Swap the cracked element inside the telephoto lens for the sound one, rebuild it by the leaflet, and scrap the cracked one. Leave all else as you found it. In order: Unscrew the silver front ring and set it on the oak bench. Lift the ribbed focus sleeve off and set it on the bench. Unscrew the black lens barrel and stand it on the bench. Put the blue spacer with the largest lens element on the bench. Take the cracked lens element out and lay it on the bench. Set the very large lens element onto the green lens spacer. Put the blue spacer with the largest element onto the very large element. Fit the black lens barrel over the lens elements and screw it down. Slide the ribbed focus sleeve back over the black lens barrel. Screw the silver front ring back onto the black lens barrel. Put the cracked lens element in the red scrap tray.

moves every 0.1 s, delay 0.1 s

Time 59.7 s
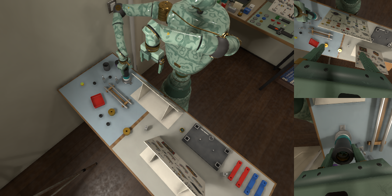C561 R455764451500600500451500413052e451669513 L504665386500600500576500435110e575623379

R500500501499445500500
R500500501499445500500
R500500501499445500500e500499501
R500500501499445500500
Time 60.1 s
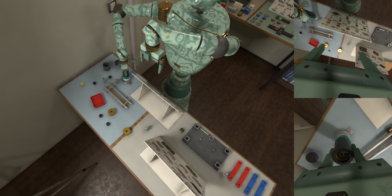C561 R455764451500600500528500404052e451670514 L504665386500600500576500435110e575623379

R500500501499445499500
R500500501499445499500
R500500501498445499500
R500500501498445499500
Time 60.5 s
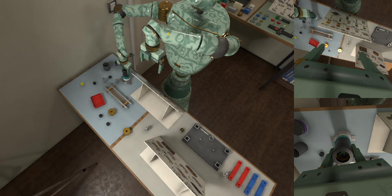C561 R455764451499600501590501456052e451671513 L504665386500600500576500435110e575623379

R500500502499445499500
R500500502499445499500e501501502
R499500502499445499500
R499500502499445498500
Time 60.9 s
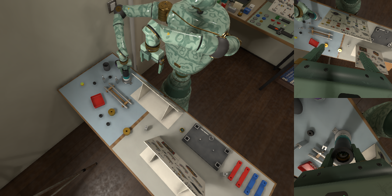C561 R455764451499600500593501536052e451672514 L504665386500600500576500435110e575623379

R499500502499445499500
R499500502500445499500e500501501
R498500502500445499500
R498500501500445499500
